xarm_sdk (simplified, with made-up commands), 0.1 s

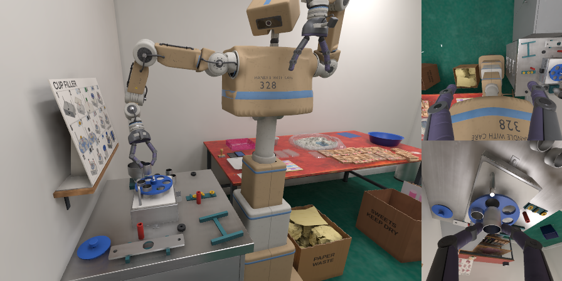R 91 -608 1053, 46 19 -87, -38 93 0, 30, tips 0 -23 146, 0 23 147. L 283 -16 1440, 0 0 -100, 0 -100 0, 126, tips 0 75 146, 0 -74 147. Base. Camera 941 -549 1409, -92 24 -30, 25 97 0
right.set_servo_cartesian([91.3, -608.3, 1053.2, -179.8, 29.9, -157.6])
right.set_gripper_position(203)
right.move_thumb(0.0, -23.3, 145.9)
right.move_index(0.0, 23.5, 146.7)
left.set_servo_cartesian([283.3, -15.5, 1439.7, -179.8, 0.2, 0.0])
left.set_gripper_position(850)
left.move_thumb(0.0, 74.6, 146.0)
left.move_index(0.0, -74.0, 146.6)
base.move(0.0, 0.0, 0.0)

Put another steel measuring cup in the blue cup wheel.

right.set_servo_cartesian([93.2, -607.5, 1042.5, -179.8, 29.9, -157.6])
right.set_gripper_position(104)
right.move_thumb(0.0, -16.8, 143.8)
right.move_index(0.0, 12.4, 143.6)
left.set_servo_cartesian([283.4, -15.4, 1439.7, -179.8, 0.2, 0.0])
